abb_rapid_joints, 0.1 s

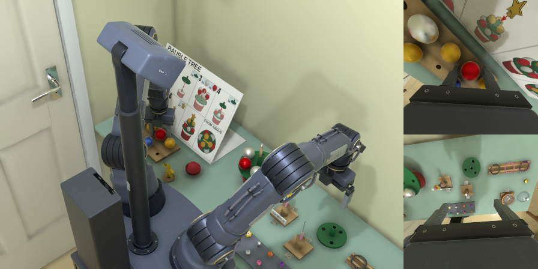R joints 6 17 5 98 -23 66 10, 444 -277 280, 0 0 -100, -2 -100 0, 110. L joints 22 38 -22 108 -5 23 7, 360 432 39, 0 0 -100, 65 -76 1, 55. Torso joints 557. Base. Camera -499 -785 1497, 47 54 -70, 76 -65 2
T_ROB_R: MoveAbsJ [5.8,17.1,5.1,97.9,-23.4,66.4,9.8], vmax, fine, tool0;
T_ROB_R: g_MoveTo 110.0;
T_ROB_L: MoveAbsJ [22.0,38.3,-21.8,108.0,-5.1,23.1,7.3], vmax, fine, tool0;
T_ROB_L: g_MoveTo 55.3;
Set_torso [556.8];
Set_base [0.0,0.0,0.0];

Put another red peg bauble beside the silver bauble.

T_ROB_L: MoveAbsJ [21.7,38.3,-22.2,108.0,-5.3,23.1,7.5], vmax, fine, tool0;
T_ROB_L: g_MoveTo 15.3;
Set_base [0.1,-0.1,0.0];
